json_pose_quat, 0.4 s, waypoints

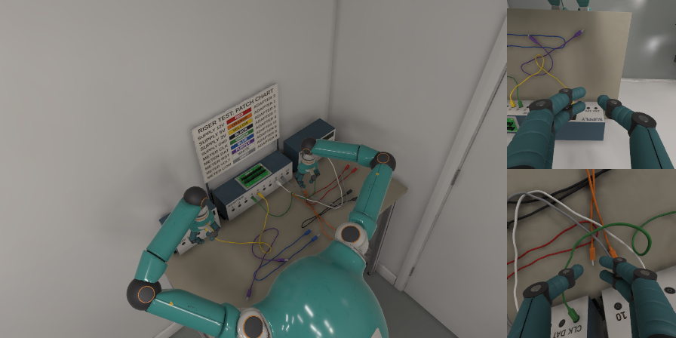R 477 -407 942, 3 0 -100, 34 94 0, 22, tips 0 -20 145, 12 19 147, -12 19 147. L 394 160 1162, 5 1 -100, 2 100 1, 16, tips 0 17 146, 12 -16 147, -12 -16 146. Base. Camera -342 419 2305, 56 -37 -74, -62 -78 -8
{"right": {"position": [0.477, -0.407, 0.942], "rotation": [0.013, 0.174, 0.985, 0.000], "gripper": 0.022, "thumb": [0.000, -0.020, 0.145], "index": [0.012, 0.019, 0.147], "middle": [-0.012, 0.019, 0.147]}, "left": {"position": [0.394, 0.160, 1.162], "rotation": [0.026, 0.009, 1.000, 0.003], "gripper": 0.016, "thumb": [0.000, 0.017, 0.146], "index": [0.012, -0.016, 0.147], "middle": [-0.012, -0.016, 0.146]}, "base": [0.000, 0.000, 0.000]}

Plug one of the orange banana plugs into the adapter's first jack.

{"right": {"position": [0.478, -0.407, 0.933], "rotation": [0.015, 0.173, 0.985, 0.000]}, "left": {"position": [0.349, 0.185, 1.221], "rotation": [0.028, -0.001, 1.000, 0.002], "thumb": [0.000, 0.017, 0.145], "middle": [-0.012, -0.015, 0.146]}}
